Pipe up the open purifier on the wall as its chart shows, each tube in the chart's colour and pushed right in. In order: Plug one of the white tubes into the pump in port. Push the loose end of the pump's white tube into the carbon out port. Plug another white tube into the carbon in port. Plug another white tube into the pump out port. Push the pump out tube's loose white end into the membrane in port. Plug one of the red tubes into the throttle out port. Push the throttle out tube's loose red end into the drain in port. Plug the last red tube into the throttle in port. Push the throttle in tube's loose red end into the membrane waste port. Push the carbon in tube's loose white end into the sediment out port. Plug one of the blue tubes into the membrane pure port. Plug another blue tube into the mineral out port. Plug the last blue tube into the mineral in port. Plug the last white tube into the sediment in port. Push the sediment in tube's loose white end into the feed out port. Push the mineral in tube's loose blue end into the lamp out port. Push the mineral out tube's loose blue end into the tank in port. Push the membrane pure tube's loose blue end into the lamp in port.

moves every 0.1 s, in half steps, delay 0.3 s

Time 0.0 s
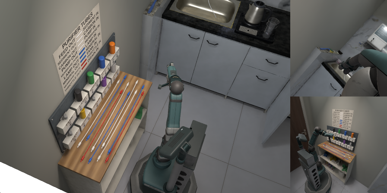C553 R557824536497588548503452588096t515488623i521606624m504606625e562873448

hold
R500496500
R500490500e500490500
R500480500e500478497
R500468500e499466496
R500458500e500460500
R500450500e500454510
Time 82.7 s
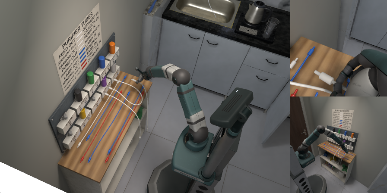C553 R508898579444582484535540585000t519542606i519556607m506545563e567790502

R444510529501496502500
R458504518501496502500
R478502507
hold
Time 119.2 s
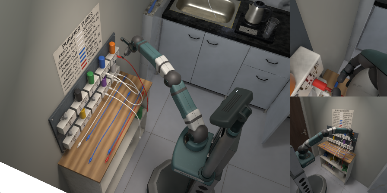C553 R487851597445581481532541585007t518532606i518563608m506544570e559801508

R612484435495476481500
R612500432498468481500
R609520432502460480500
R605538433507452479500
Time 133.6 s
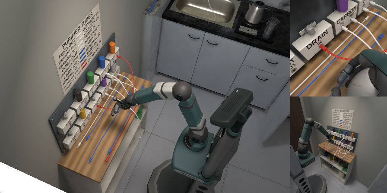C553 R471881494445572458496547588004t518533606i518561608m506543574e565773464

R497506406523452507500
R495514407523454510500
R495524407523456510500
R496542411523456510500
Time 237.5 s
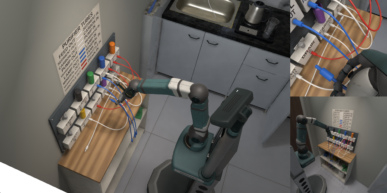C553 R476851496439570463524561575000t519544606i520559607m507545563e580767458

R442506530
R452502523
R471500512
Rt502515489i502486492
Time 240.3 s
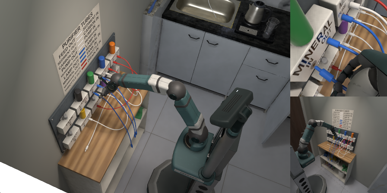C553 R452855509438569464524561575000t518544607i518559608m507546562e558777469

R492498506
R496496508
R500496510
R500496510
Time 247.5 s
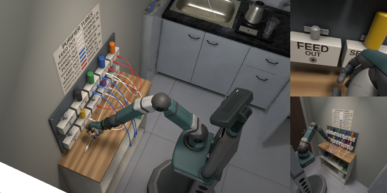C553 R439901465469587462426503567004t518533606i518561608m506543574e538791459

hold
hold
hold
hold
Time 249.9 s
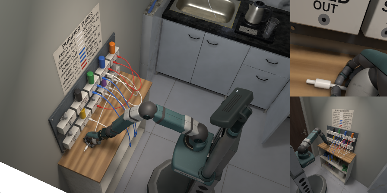C553 R433927463469588463424500565000t519536607i519553609m506543574e524811460

R500498500m500500497
R500484500500500500500m500500497
R499466498t500512494i502489493m500500497
R498456497t500508496i502492495m500500497
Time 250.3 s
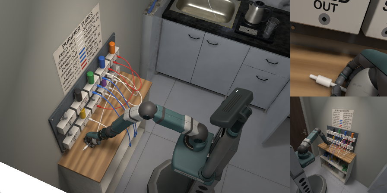C553 R433927463469588463424500564000t519537606i519552608m506543572e524811460

R498458497t500506497i501493497m500500497
R499476498i500493496m500500497
Rm500500497
R500498500m500500497
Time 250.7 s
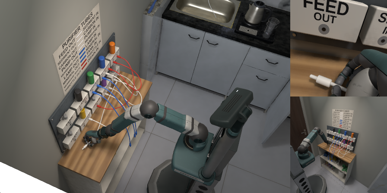C553 R433921463469588463423500564000t519537607i520552608m506543568e526807459

Rm500501498
hold
Rm500501499
R495472491500498503500t500509496i502492495
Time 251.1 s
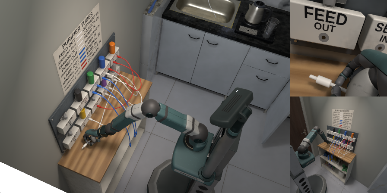C553 R433918463469588463423500564000t519536607i519552608m506544564e527805459

R489422473499498508500t500509495
R485386458497496512500i502491494
R483376455497496512500
R481376456496496511500
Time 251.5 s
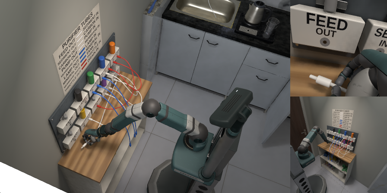C553 R432914461468587463423499564000t519537607i520552608m506545563e528803459

R481376456496496511500t500509495
R483376455497496512500
R481376454496496514500
R481378454494496512500
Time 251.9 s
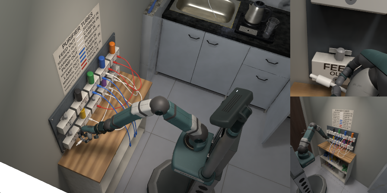C553 R428887452461583460422493562000t519536607i519552608m506545563e537791454

R483378455496496511500
R483376455494496512500
R483376460494496512500
R487374464494498512500
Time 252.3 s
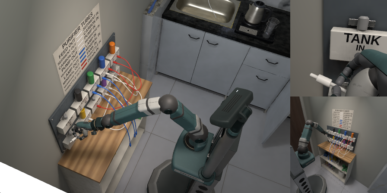C553 R424860443455578456421488560000t519536607i519552608m506545563e547782451

R492370473492500509500
R499370486491504507500
R506370501488506507500
R515374516485510504500t500511494i502490493
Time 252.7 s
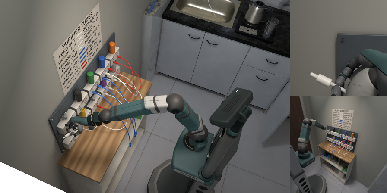C553 R421833435450572452421484559000t519536607i519552608m506545563e554777448

R526378536484514500500t501513493i503488492
R535386554483518498500t500509495i502491494
R542396569481520495500
R553408570480522490500i502491495
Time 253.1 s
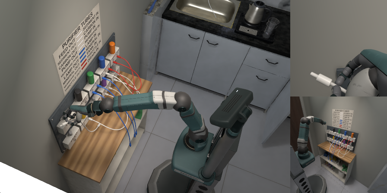C553 R422805436444565448425487565000t519537607i519552608m506545563e562773449

R563420565477524487500t500510495i502490494
R577438549478522482500t500512494i502489493
R586464529479518476500t501514492i503487491
R590488508479516473500t501515491i503486490
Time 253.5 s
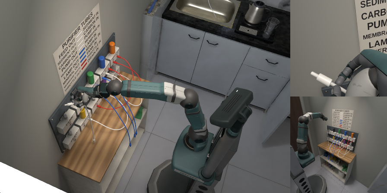C553 R432784450439560448436501577000t519537607i519552608m506545563e570769451

R594508490481512469500t501517490i503484489
R596524480482510468500t502518489i504483488
R597532475481510466500t501518489
R595546476483512465500
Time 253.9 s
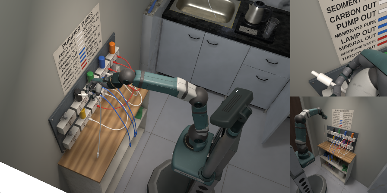C553 R451777454442562446449524583000t519537607i519552608m506545563e581766451

R591564477484514467500
R579586481485516471500
R563608486486516476500
R543624494488516481500
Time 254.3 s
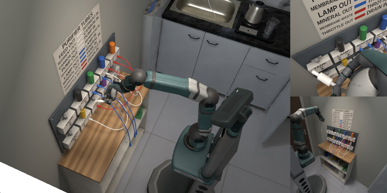C553 R472785449452567443465545582000t519537606i519552608m506545563e594764450

R524632501491516489500
R512634506492514493500
R509634508493514495500
R507634509492516496500
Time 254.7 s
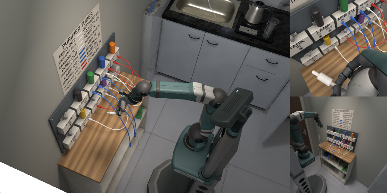C553 R484809447455568442483557580000t519537607i519552608m506545563e604764450

R506632511492516496500
R506632511493516498500
R506632511493516498500
R503632513493516498500
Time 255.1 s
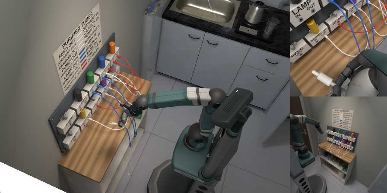C553 R486838448450566444494562578000t519537607i519552608m506545563e603764450

R495630517495516497500
R481624525495516497500
R466614532495518497500
R450596540496516498500
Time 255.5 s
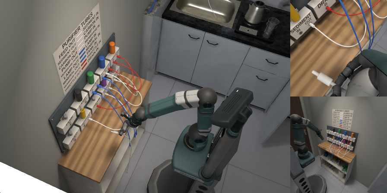C553 R486866450445564447504566575000t519537607i519552608m506545563e591764450

R435578546497514500500
R424560552498512501500
R416546556500510500500
R413536558500510500500
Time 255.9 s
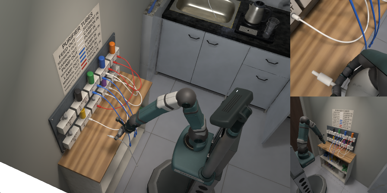C553 R477889456440564451514568572000t519537607i519552608m506545563e568770453

R410534558500508500500
R417526553501506502500
R428516544501506502500
R440508534
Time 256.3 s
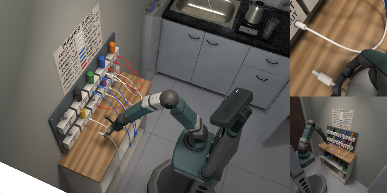C553 R459900467437564455520569570000t519537606i519552608m506545563e549781458

R448504528
R462500520500502500500t501516490i503484489
R482498509t501515491i503486490
Rt500511494i502490493m500501499
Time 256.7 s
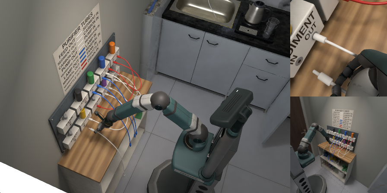C553 R444903475436564457522568570000t519537606i519552608m506545563e538791462

Rt500509496i502491495
R500500500t500509495
hold
Rm500500501
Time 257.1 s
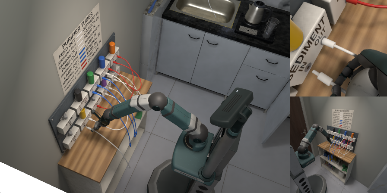C553 R440903477436564458523568569000t519537607i519552608m506545562e536794463

hold
hold
R498498501
R495496504
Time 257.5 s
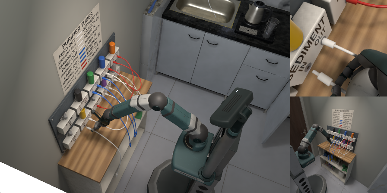C553 R440904477435564458522569569000t519537607i519552609m506546562e536794463

R492496506
R492496506
R492496506
R491498505
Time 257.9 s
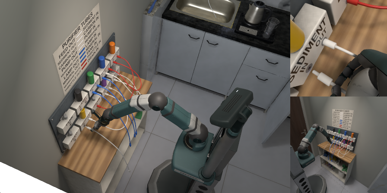C553 R440903478436564458523568569000t519537607i519552609m506546563e536794463

R492502506
R495504509
R495502509
R492500506
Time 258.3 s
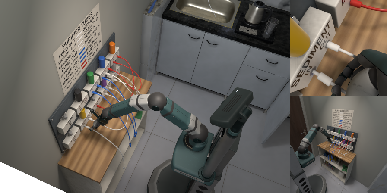C553 R438903479436564458523568569000t519537607i519552609m506546563e535795464

R492500503t500511494i502489493
Rt501513493i503488492
Rt501514491i503486490
Rt501516490i503485489
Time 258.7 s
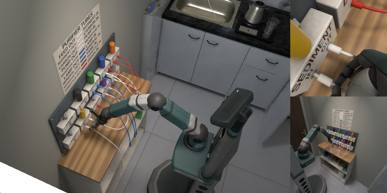C553 R437903480436564458523568570000t519537607i519552608m506546563e534796464

R496500501500500500500t502518488i504483487
hold
hold
Ri504483488
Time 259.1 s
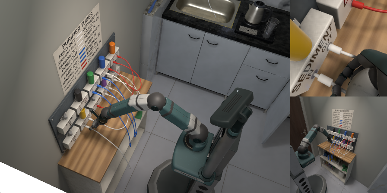C553 R437903480436564458523568570000t519537606i519552608m506546563e534796465

R492498503t502517489
R490498503t501517490i503484489
R488498504
R485500504
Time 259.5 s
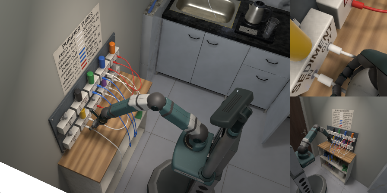C553 R437903480436564458523568570000t519537606i519552608m506546563e534796465

R485500504t501516490
R484498505
R481498505
R480498503
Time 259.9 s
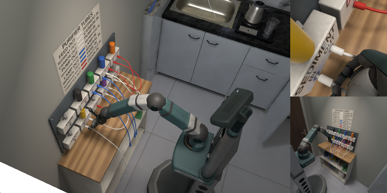C553 R436903481436564458523568569000t519538606i519552608m506546563e533797465

R478498504
R475498507i503485490
R472498507
R471498505
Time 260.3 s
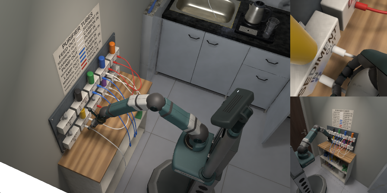C553 R435903481436564459523568569000t519538606i519552608m506546563e533798465

R478498504
R478498504
hold
hold
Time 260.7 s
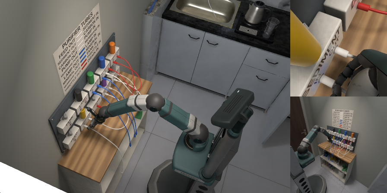C553 R433903482436564459523568569000t519538606i519552608m506546563e532799465

hold
R484498502t501515492i503486491m500499500
R491498502t500509495i501494495m500500502
R498498501t499500499i499504499m500499505
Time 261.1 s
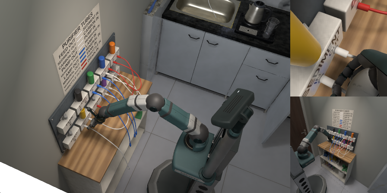C553 R433903482435564459523568569000t519537606i519552608m506546563e532799465

R505494503t499495500i499510500m500499510
R516484510t500494500i499510500
R530476509502498496500i499510501
R552466498508480494500t500495500i498511500m500500502
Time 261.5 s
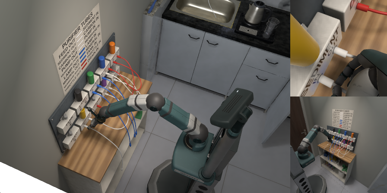C553 R434903482435564459523568570000t517537606i519554607m506545566e533798465

R566464484517460492500i499510500m500500502
R572466472520446490500
R571470464520440490500i500502500
R568472460520440490500i500497500
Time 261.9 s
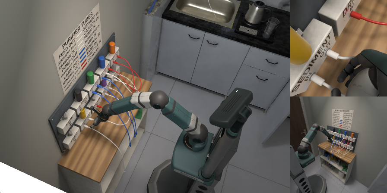C553 R441898482441567455517564574009t518531606i518565607m506544573e537793465

R568476457520440490500i500495500
R568482457518438491500
R568490457518438491500
R567498455518438491500
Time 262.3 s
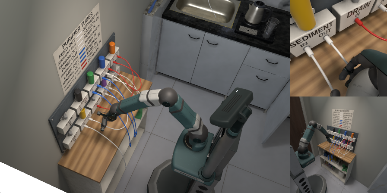C553 R458892474468578447486552584012t517529606i517568607m506544574e548782462

R565508454518440494500
R564516452516440495500
R564524449518438496500
R564532449518438496500
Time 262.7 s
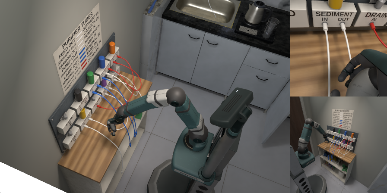C553 R474891465497587450451542577011t517529606i518565607m506544574e557776458

R563540451517438499500
R561546452517438499500
R559552451517440502500
R554558455518440506500
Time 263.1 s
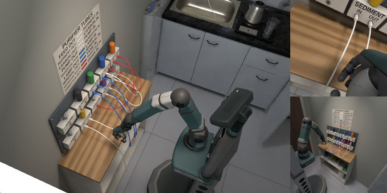C553 R489897456518592466422535552011t517529606i518565607m506544574e562773455

R548562460517440509500
R541568468520442512500
R535576473521444517500
R528584478522444521500
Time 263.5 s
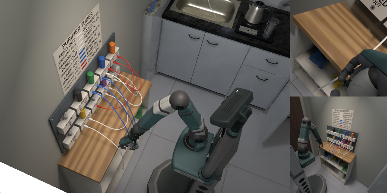C553 R501909448525596489405527516011t517529606i518565607m506544574e560773451

R524590481523446525500
R516598488525450531500
R509604493527454535500
R506606498528456536500
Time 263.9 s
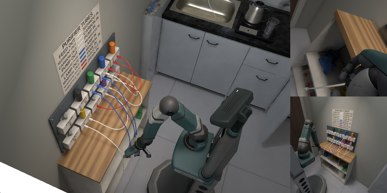C553 R508926444512598513403514479011t517529606i518565607m506544574e548781448

R504608499531458537500
R503610500532460538500
R503612500534464540500
R501616502537466540500
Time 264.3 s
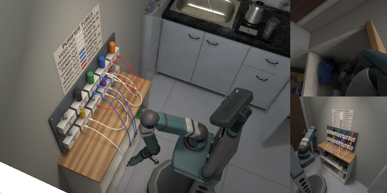C553 R508948443480593532415499448011t517529606i518565607m506544574e526807444

R497618502537470537500
R492608503531478529500
R489596506524486521500
R483590508521490517500
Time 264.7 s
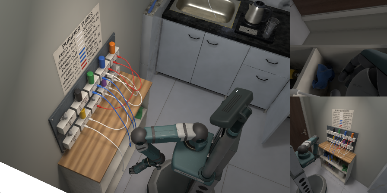C553 R508971444446572544433495426011t517529606i518565607m506544574e514847440

R482582506518492514500
R488550501511496507500
R497518500502498503500
R499502498
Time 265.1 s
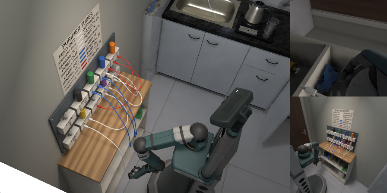C553 R504991446431553549442499419011t517529606i518565607m506544574e519877441

hold
hold
hold
hold
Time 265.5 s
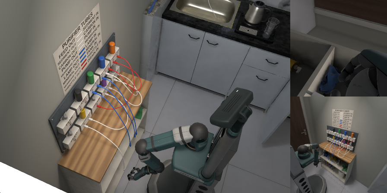C553 R503995446429550549443500418011t517529606i518565607m506544574e522884441

hold
R481510515501506504500t500503500i500496500
R462518530499510508500
R459516532498510507500
R465508530501508504500t500500499
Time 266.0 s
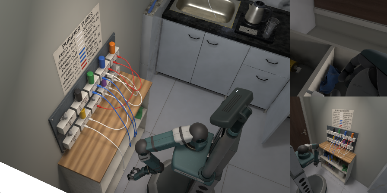C553 R503995446429550549443500418011t517529606i518565607m506544574e522884441

R470502526501508502500t501504498i501495498m500500498
R475500523500506500500t500499500i500499500m500499500
R486498514500504500500t500505499i501494498m500500498
R497500505t500500501i500502501m500500501
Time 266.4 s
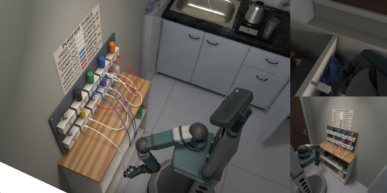C553 R495998452430547554438497422006t518532606i518561607m506544574e522886447

Rt500500501
R500500500t500502501i500497501
Rt500504501i500496501
hold
